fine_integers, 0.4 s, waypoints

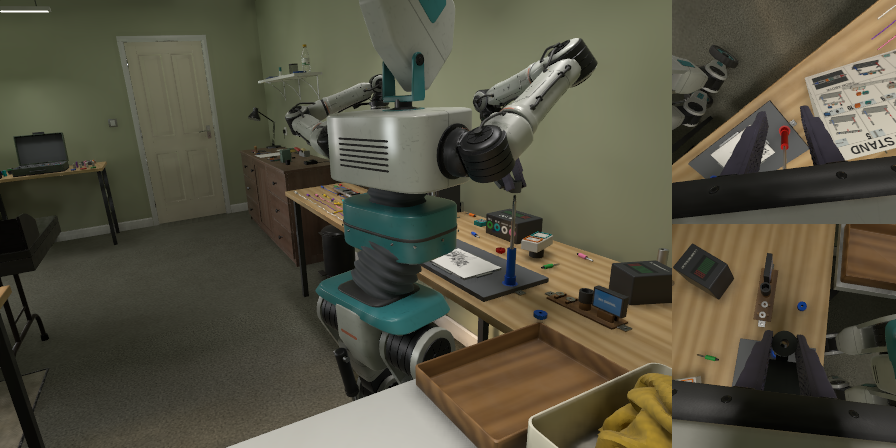R 389 -112 298, -12 -46 -88, -97 25 0, 31. L 370 401 336, 0 0 -100, 69 72 0, 45. Base. Camera -702 -735 576, 57 77 -29, 79 -61 -7
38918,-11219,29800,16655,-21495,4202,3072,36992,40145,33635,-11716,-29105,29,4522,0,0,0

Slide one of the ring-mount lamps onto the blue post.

39552,-11319,29232,16658,-21491,4208,0,36964,40136,33673,-11714,-29105,31,4522,0,1,6
